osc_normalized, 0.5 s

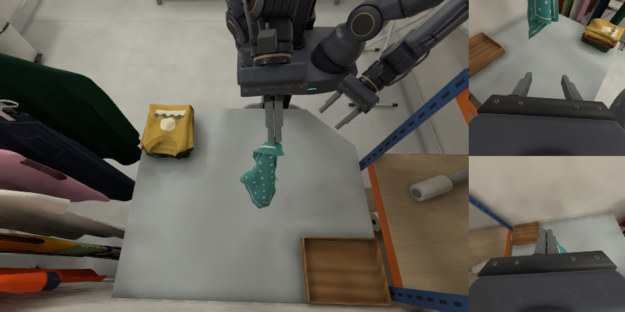R 595 -148 432, 79 8 -61, 0 -99 -13, 1. L 396 60 206, 47 -67 -58, -82 -57 0, 61. Base. Camera 817 -208 817, -42 -3 -91, -3 100 -2

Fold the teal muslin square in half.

[-0.047, -0.028, -0.004, -0.003, -0.012, 0.071, 1.00, 0.007, -0.072, 0.004, -0.021, -0.007, -0.014, -0.05, 0.000, 0.000, 0.000]
